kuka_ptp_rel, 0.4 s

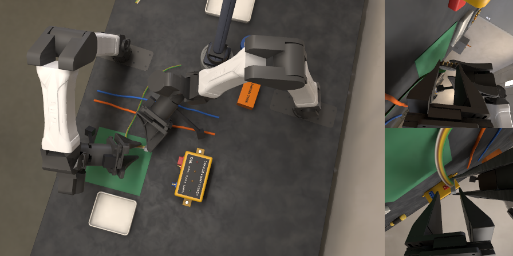R joints 9 25 98 72 33 -81, 345 -135 64, -28 80 -53, -91 -5 41, 38. L joints 75 27 122 -29 136 -53, 320 -95 55, 85 -39 -35, 41 9 91, 32. Camera 393 61 968, -17 -7 -98, -31 95 -1

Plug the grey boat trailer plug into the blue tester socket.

R: PTP_REL {A1 2.16, A2 0.40, A3 3.62, A4 -4.81, A5 -0.46, A6 1.95}
L: GRIP(28.4)
